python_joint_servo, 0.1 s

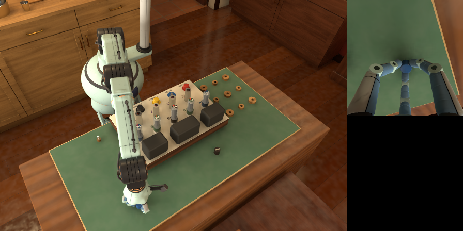R joints 20 62 35 3 75 39, 637 -242 30, 0 1 -100, 50 -87 0, 23, tips 0 -17 148, 18 10 147, -18 10 147. Torso joints 269. Base. Camera 1017 -381 999, -52 38 -77, 56 83 3
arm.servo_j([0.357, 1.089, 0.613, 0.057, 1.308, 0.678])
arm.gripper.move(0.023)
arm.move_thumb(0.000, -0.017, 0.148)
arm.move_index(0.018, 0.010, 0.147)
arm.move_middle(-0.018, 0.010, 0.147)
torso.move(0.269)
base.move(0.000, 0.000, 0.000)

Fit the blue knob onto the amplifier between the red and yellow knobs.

arm.servo_j([0.357, 1.087, 0.622, 0.058, 1.301, 0.677])
arm.gripper.move(0.006)
arm.move_thumb(0.000, -0.009, 0.143)
arm.move_index(0.008, 0.004, 0.142)
arm.move_middle(-0.008, 0.004, 0.142)
